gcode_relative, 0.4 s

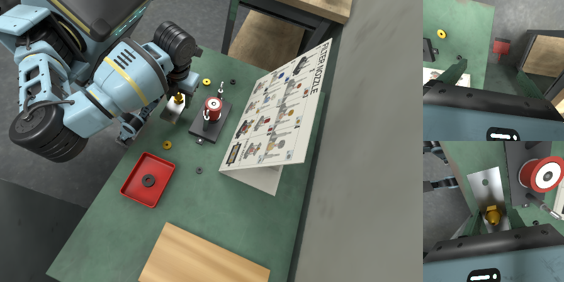R 462 -174 106, 0 0 -100, 100 5 0, 52. L 488 221 198, 0 0 -100, 0 100 0, 110. Base. Camera 674 -513 650, -10 43 -90, 90 43 10

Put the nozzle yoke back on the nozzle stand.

T1 G91 G1 X54.4 Y26.4 Z55.2 A0.0 B0.0 C0.0 S39.7
